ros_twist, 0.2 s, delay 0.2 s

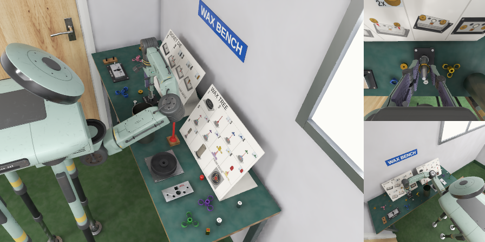R 587 340 109, 0 0 -100, 2 -100 0, 26. Base. Camera 210 -836 1163, 30 61 -73, 92 -39 5

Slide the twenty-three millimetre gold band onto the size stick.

twist: {linear: {x: 0.000, y: 0.000, z: -0.070}, angular: {x: 0.00, y: 0.00, z: 0.00}}
gripper: {position: 0.000}
cmd_vel: {linear: {x: 0.000, y: 0.000}, angular: {z: 0.00}}
